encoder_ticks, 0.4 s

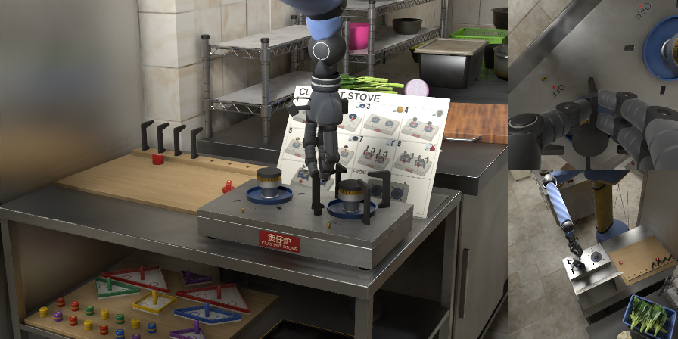R joints 82 108 -105 85 -65 7 51, 290 -988 955, 6 3 -100, 96 28 7, 3, tips 0 -13 176, 15 12 178, -15 13 178. Torso joints 862. Base. Camera -1323 -909 1450, 96 4 -29, 4 -100 -2
2982,3279,853,3011,1310,2126,2628,3,0,-13,176,15,12,178,-15,13,178,862,0,0,2048

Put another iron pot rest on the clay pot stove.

2979,3273,839,3007,1327,2129,2630,1,0,1,170,15,2,173,-15,2,173,862,0,0,2048
